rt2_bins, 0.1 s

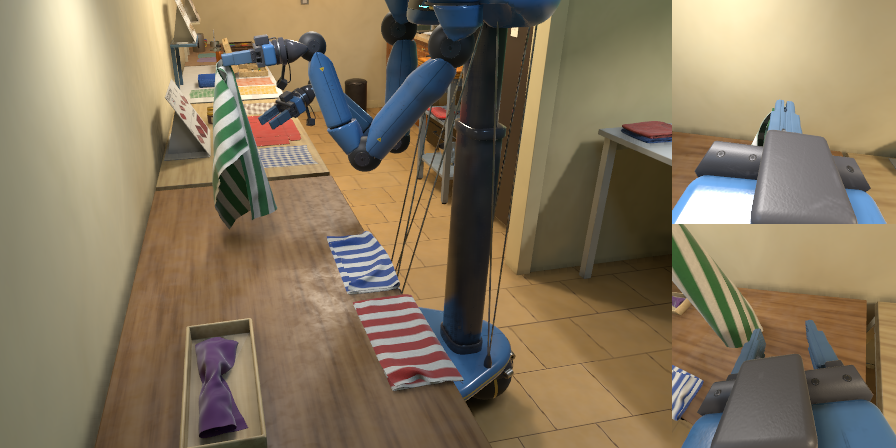R 514 -219 1078, 83 38 -41, 42 -91 0, 60. L 630 68 1320, 99 -1 -10, -1 -100 0, 2. Base. Camera 649 1578 1540, -17 -89 -42, -98 20 -2

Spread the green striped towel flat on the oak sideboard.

0 128 128 128 128 128 128 93 128 128 128 128 128 128 255 128 128 128
